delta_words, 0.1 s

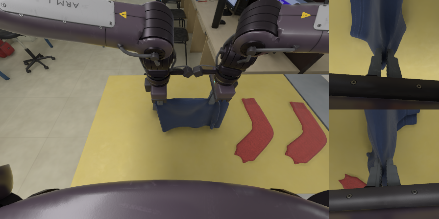R 183 393 318, 0 99 11, -1 -11 99, 8. L -18 393 314, 0 99 11, 1 11 -99, 8. Base. Head 0 55. Camera 739, 0 82 57, 100 0 0

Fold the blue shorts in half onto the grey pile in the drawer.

R up 22 near 2 tipaway 2 close 3 L up 22 near 2 tipaway 2 close 8 B500500500
